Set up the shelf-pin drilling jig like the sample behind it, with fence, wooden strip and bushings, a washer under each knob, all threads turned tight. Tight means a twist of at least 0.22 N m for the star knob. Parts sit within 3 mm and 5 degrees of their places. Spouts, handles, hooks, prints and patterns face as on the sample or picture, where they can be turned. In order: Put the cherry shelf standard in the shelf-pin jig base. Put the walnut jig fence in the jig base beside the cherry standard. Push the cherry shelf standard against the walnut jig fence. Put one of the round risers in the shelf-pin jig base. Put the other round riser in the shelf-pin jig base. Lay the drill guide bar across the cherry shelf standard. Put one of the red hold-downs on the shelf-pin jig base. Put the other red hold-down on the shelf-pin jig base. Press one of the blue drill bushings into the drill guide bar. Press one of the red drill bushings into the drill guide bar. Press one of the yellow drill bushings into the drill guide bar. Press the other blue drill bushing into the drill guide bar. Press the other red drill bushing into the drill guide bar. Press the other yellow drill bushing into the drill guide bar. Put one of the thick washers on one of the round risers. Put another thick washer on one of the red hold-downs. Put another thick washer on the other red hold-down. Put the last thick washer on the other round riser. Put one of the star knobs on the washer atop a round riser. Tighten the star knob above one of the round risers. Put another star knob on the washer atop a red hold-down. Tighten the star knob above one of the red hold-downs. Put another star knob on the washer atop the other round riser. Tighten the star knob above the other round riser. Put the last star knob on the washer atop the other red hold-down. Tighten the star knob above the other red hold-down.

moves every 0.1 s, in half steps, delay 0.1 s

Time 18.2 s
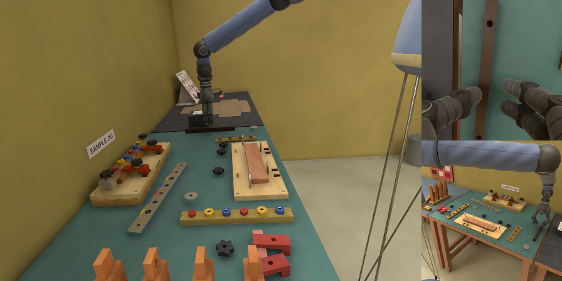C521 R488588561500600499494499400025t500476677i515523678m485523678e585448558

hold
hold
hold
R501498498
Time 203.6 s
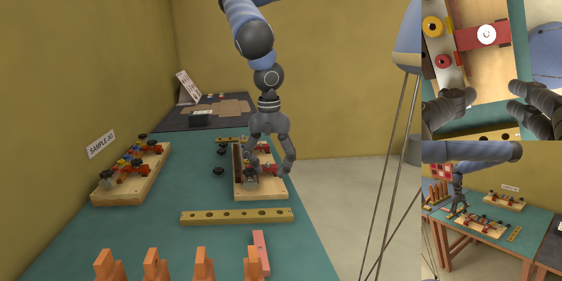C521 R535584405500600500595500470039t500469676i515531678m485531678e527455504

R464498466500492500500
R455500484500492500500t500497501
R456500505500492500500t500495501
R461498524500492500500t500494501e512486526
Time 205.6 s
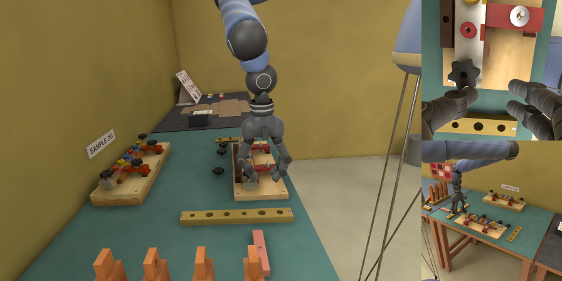C521 R529584400500600501600500495038t500470676i515531678m485531678e523453497

Rt500495501
Rt500495501
hold
R500500500t500496501
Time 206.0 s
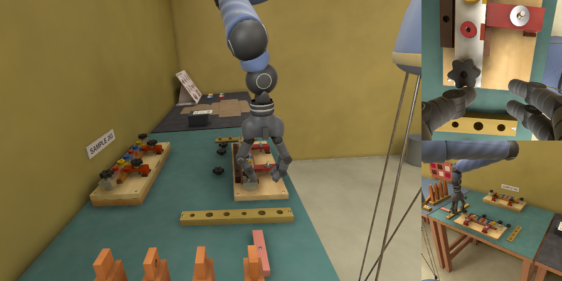C521 R529584400500600500600500495041t500468676i515531678m485531678e523453497

hold
R489500507500498500500
R472500513500496500500
R468498529500494500500
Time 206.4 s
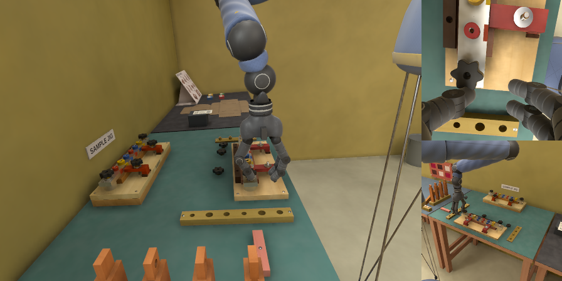C521 R527584401500600500600500497042t500467677i515531678m485531678e523453498

R475498544500494500500
R494498551500494500500t500501500
R512498549500494500500
R529498538500494500500t500504499e524490539
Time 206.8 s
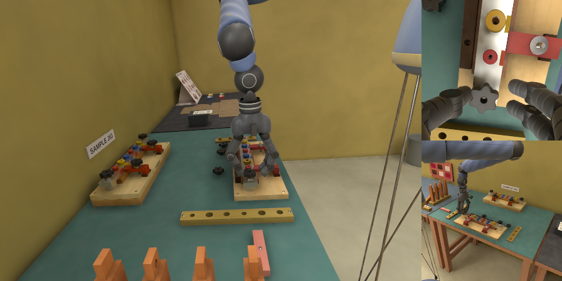C521 R523584410500600500600500502046t500463678i515531678m485531678e527451505

R542498524500494500500e520496528
R546498502502492501500t500505499
R547498483502492501500t500505499
R537498462500492500500t500506499
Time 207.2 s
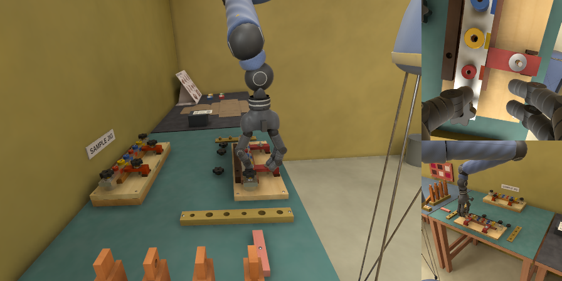C521 R531584415499600501600501507043t500465677i515531678m485531678e531451511

R521500448501492498500t500504499
R498500446501492498500
R479500452500492500500t500499500
R465498468500492500500t500497501
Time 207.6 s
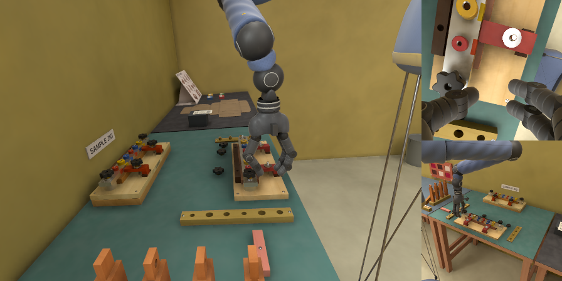C521 R534584405500600501599500512036t500472675i515531678m485531678e526453503

R458498487500492500500t500495501e495492492
R456498510500492500500t500494501e505486515
R459498530500494500500t500493502e516488531
R471498540500496500500t500493502e522490540
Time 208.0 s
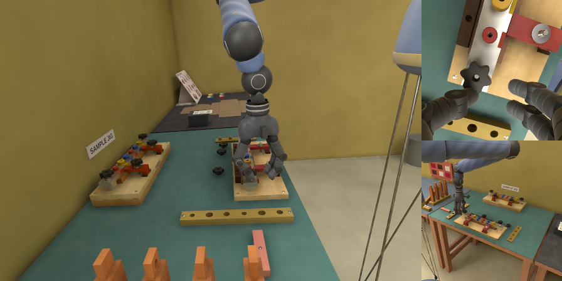C521 R524584404500600500598500519042t500466677i515531678m485531678e525451501

R485500537500498500500i500498500m500499500e519492535
R489500517t500505499m500498500
R489500494t500512497i500493499m500493499
R493500485t500517495i500490497m500490497
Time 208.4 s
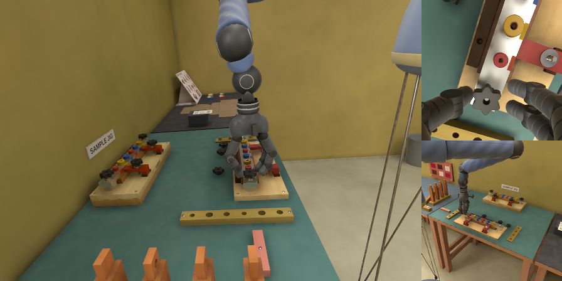C521 R521585409500600500598500520042t500466677i515529678m485530678e527450504

Rt500519494i500487496m500487496
hold
R503498499t500516495i500488497m500488497
hold
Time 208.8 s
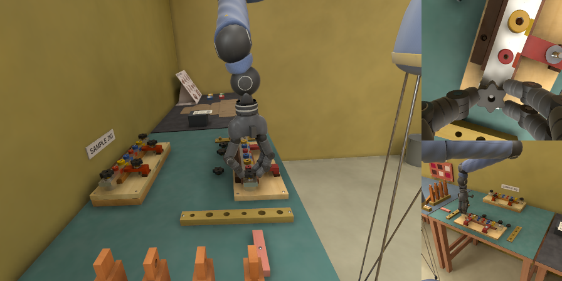C521 R520585408500600500598500520028t500474675i515524676m485525676e526450503

Rt500516495i500488497m500488497
hold
R501498498500522500500
R503498499500554500500
R503498499501572503500t500513496i500491498m500491498
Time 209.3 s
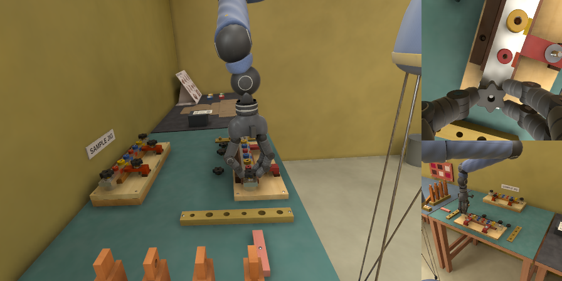C521 R520585408500600500599500514027t500474675i515523677m485524677e526451503

R503498499502576501500t500510497i500493498m500492498e507518509
R501498498500578500500t500512496i500491497m500491497
R501500498500578500500t500514495i500490497m500489497
R503498499502578501500t500516494i500488496m500487496e507518509
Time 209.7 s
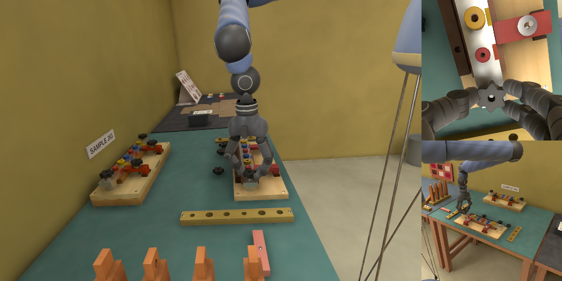C521 R520585408500600500591500460028t500474676i515524677m485525677e528455505

R501498498502578501500
R501498498502578501500t500517494i500487496m500486496
R503498499501576503500e509514512
R503498499501576503500
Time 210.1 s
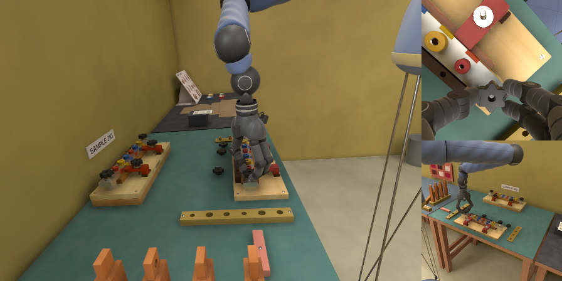C521 R520585408500600500554500416028t500474675i515524677m485525677e529459506

R503498499502578501500e504508506
R501498498500494500500
hold
hold
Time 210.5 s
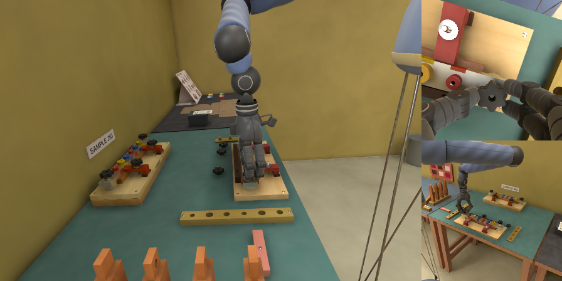C521 R520585407500600500524500403027t500474675i515524677m485524677e530460507

hold
hold
R503498499502522501500
R503498499502542501500
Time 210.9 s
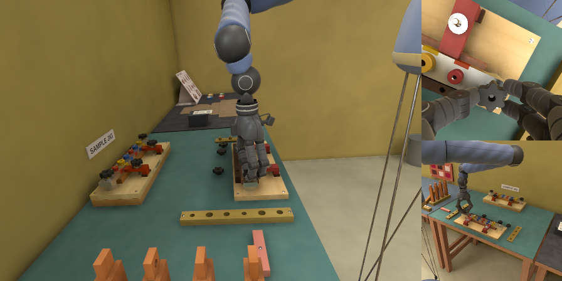C521 R520585408500600500530500405027t500475675i515524677m485524677e530460507

R503498499500532500500
hold
hold
R503496497t500512496i500489497m500489497e497490497
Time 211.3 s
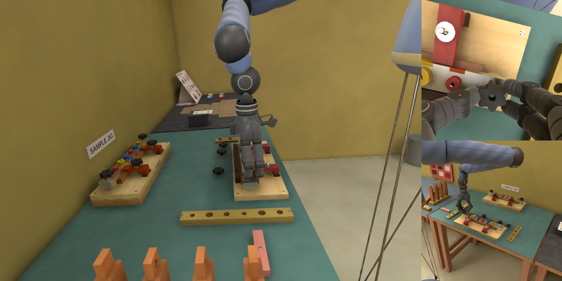C521 R520585408500600500510500401027t500475675i515524677m485524677e530461508

Rt500504499i500496499m500496499e493478495
Rt500499500i500501500m500501500
Rt500498500i500502500m500502500
Ri500502500m500502500
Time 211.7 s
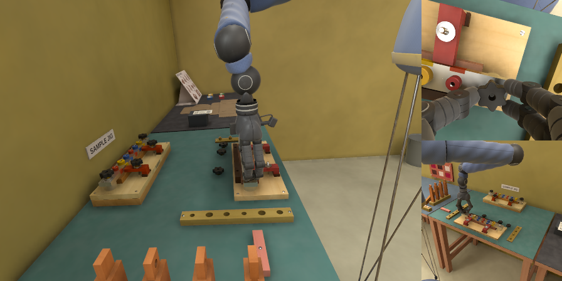C521 R520585408500600500511500401029t500473676i515525678m485525678e529458507

R503496499
R503494497
R501478498502498501500
R497462503
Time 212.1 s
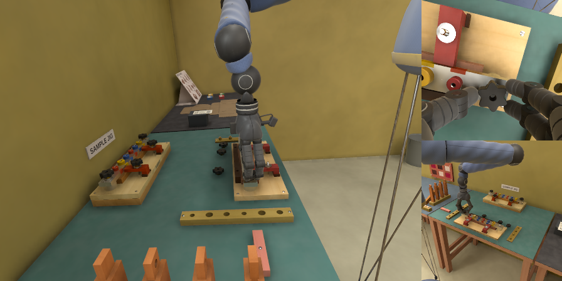C521 R520585408500600500510500400034t500471676i515527678m485528678e529458507

R480454527m500499499
R461460556500502500500t500499500i500501500m500501500
R448480575500506500500
R443500581500506500500i500502500e541484557
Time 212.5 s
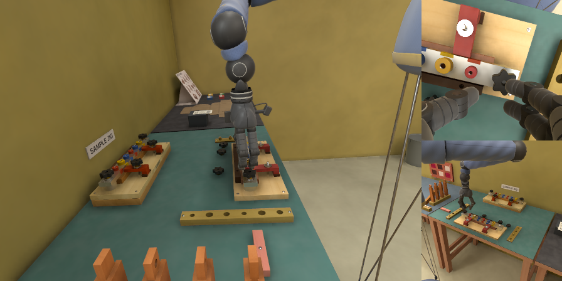C521 R514576416499600500510500400034t500471676i515527678m485528677e534451516

R441516581500506500500t500499500
R445526576500506500500
R450540569
R457548559502504501500
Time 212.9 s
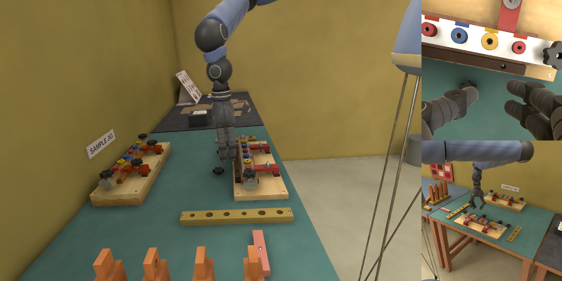C521 R503579432500600500506500400036t500470676i515529678m485528678e540451523

R474546537
R490536516e507520505
R499520504e502508501
hold
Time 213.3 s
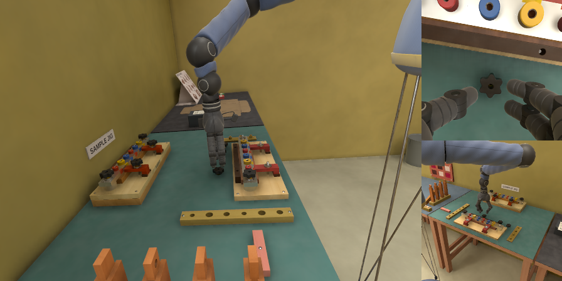C521 R496590441500600500504500400036t500470676i515529678m485528678e543456525

hold
hold
R503508497499502502500
R503520497499504502500
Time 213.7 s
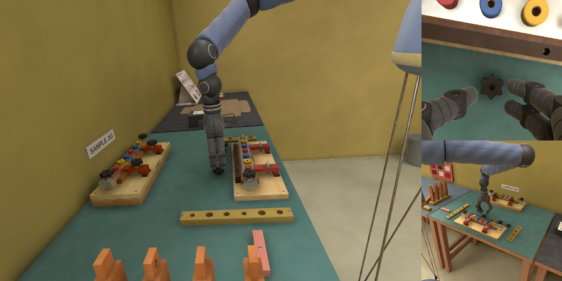C521 R496590441500600500504501400036t500470676i515529678m485528678e543455525

R503528499
R503528499
R503524497
R501514496t500503500i500496500m500496500
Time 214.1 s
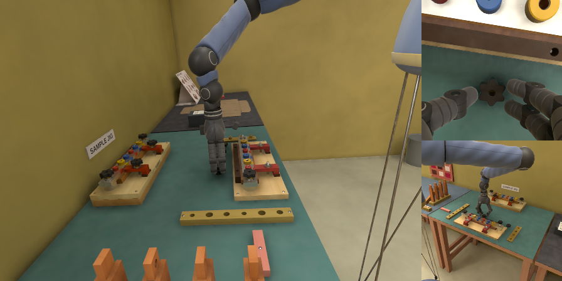C521 R496597442499600500502500400036t500470676i515529678m485528678e543460525

R501506498
Ri500496500m500496500
R503500499t500498501i500495500m500501500
Rt500504499i500497499m500497499
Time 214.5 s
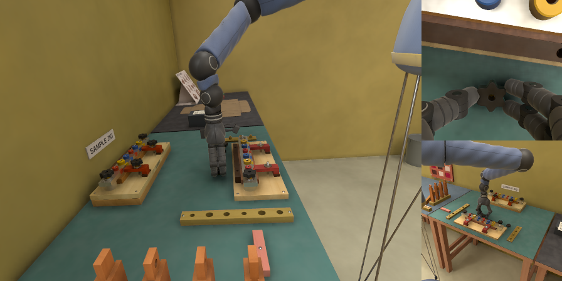C521 R496599441499600500502500400032t500472676i515526678m485526678e543461524

Rt500510497i500493498m500492498
Rt500514495i500492497m500490497
R501494498t500510497i500494498m500493498
R501482496t500510497i500493498m500492498
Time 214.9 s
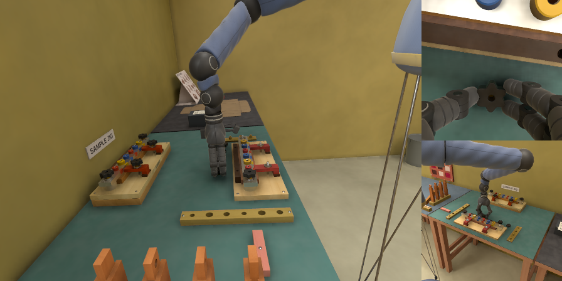C521 R496599442499600500502500400029t500473676i515524678m485524677e543461525

R506468496499496502500
R515446493499482502500t500511497i500492498
R525432490500466500500m500491498e502450511
R534436487501450498500t500512496i500491497
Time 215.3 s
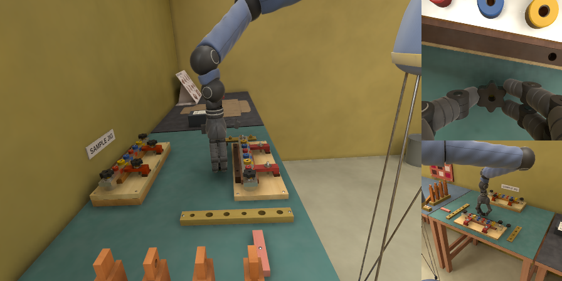C521 R498591441498600499512500401029t500474676i515525678m485525678e544454527

R542450483501440498500t500513496i500490497m500489497
R545462482500438500500t500514495i500489496m500488496
R545472482500436500500
R545478482501436498500e498478499
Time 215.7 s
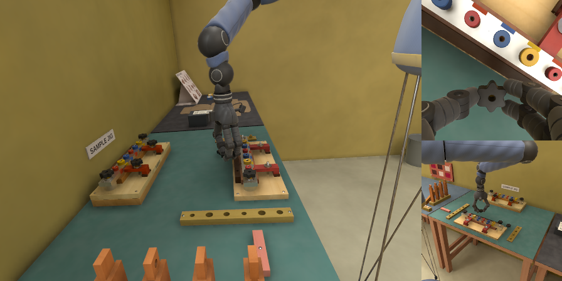C521 R506582438498600499548500412028t500474676i515524678m485524678e545449528

R545484482501438498500i500489497e496476499
R543486481501436498500
R543488481501436498500
R545490480501436498500
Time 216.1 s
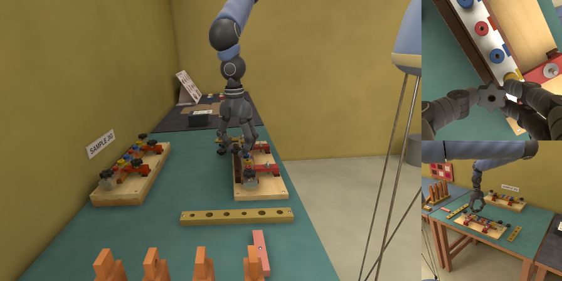C521 R515578435499600499583500445028t500474676i515524677m485524678e544444527

R545492482500438500500e498490499
R542496483500438500500e496490499
R545498482501436498500e493496495
R545500482501438498500
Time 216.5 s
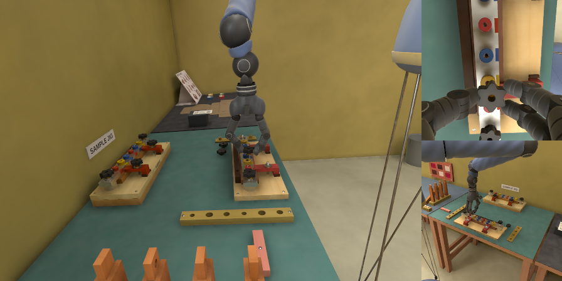C521 R524577431499600499599501490028t500474676i515524678m485524678e542441526

R543500481501438498500
R543504481501440498500e489500490
R542510483501442498500e489504490
R530512487500456500500e494506494
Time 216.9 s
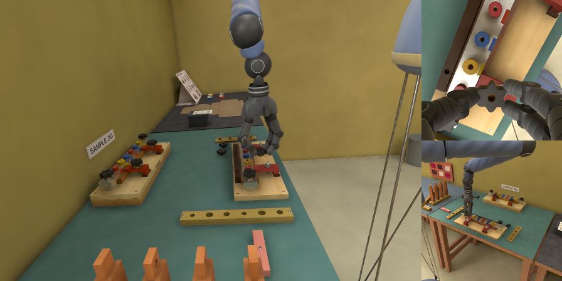C521 R534578428501600500593499536028t500474676i515524678m485524678e539442523

R520514490500472500500
R510506495
R503502497500496500500
R501498498
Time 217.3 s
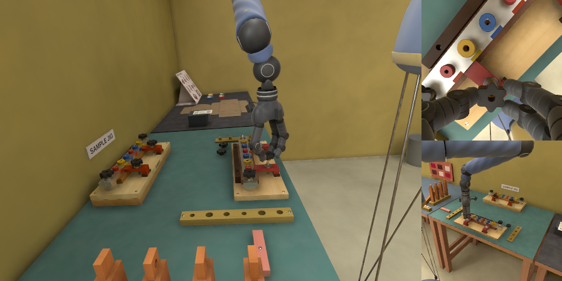C521 R538581426501600500582499557028t500474676i515524678m485524678e538443520

hold
hold
R501500496499500497500
R499506497
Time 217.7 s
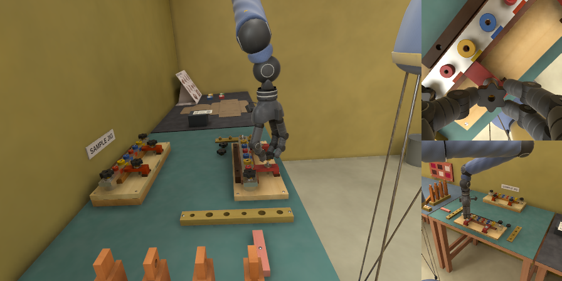C521 R538581426501600500582499557028t500474676i515524678m485524678e538443521

R499508497499500497500
R501508498
R503508499
R503508499
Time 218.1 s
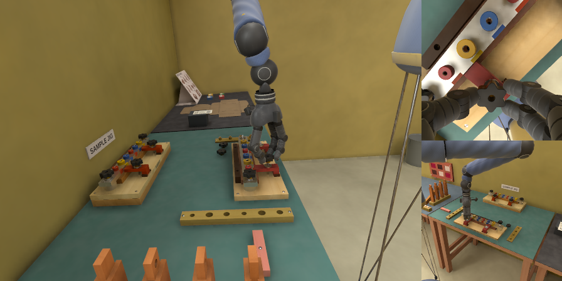C521 R538583426503600499582498557028t500474676i515524678m485524678e538445521

R501508496
R501508496
hold
R501498498
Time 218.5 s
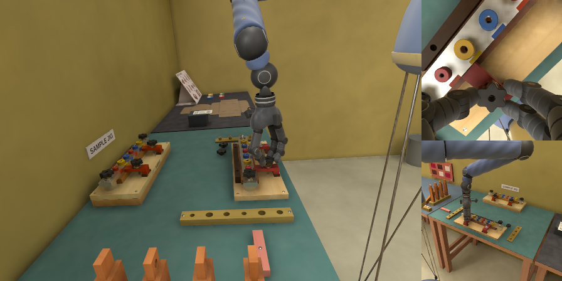C521 R538585426503600499582498557028t500474675i515524678m485524678e538447521

R501498496
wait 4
R501498496503540499500
R501498496503582499500t500517494i500486496m500485495
R501498496503598499500e513516511
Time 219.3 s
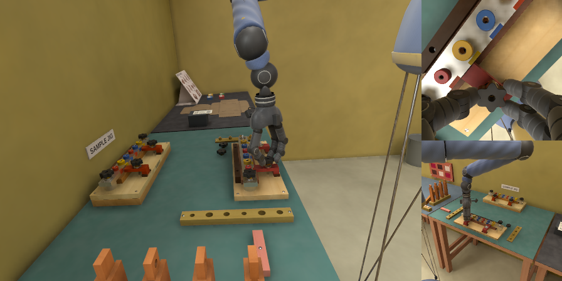C521 R538585426503600500588497548028t500474675i515524678m485524678e538447521

R503498497504598499500
R501498496504572499500t500508498i500494498m500493498
R501498496502532501500t500499500i500501500m500501500
Rt500498500i500502500m500502500
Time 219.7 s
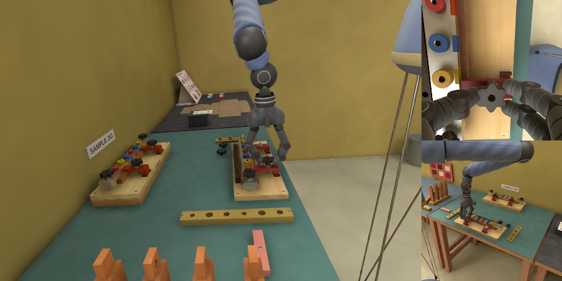C521 R538585426503600500598497481028t500474676i515525678m485524678e540451522

Rt500497500i500503500m500503500
Rt500497500i500504500m500503500
Rm500503500
Ri500503500m500503500
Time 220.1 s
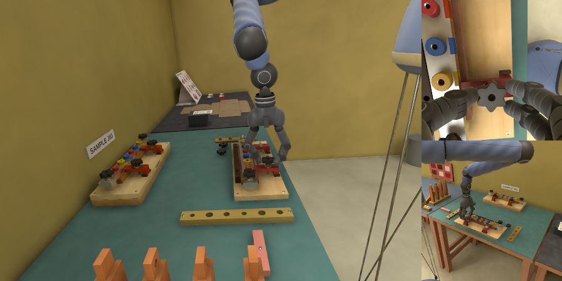C521 R538585426503600500598497481035t500470676i515528678m485528678e540451522

Rt500499500
R509496499501500503500t500498501m500502500
R517492500500500506500
R523492508500498506500
R524494521501496503500
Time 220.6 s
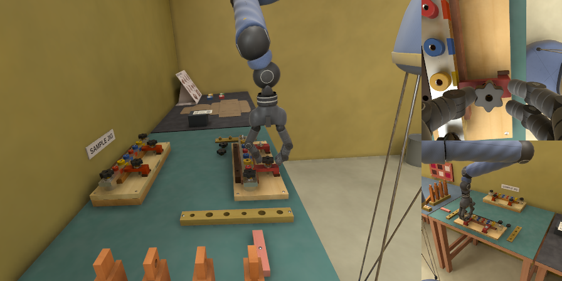C521 R539585426501600500598499481041t500467677i515530678m485530678e540451523

R528496527502496501500t500503499
R539498521500494500500t500505499
R547498504500492500500t500506498e512500513
R550498484501492498500e495508492
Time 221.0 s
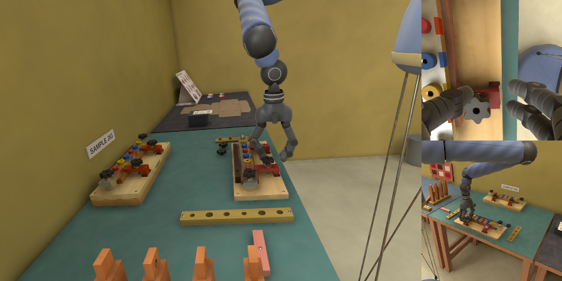C521 R545584431499600500599501484044t500464677i515530678m485531678e545451528

R539498463501492498500t500507498e477510475
R521498448500492500500t500505499e469514463
R500498447500490500500e467510456
R481498453501490498500
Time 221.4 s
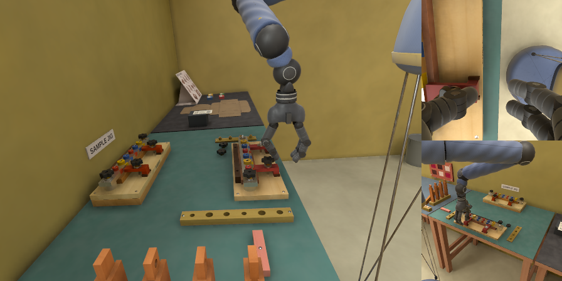C521 R553584425499600500600501490036t500472675i515531678m485531678e538453520

R465498468500492500500t500498501
R458500487500492500500t500496502
R457500508500492500500t500494502
R463500527500494500500t500492502
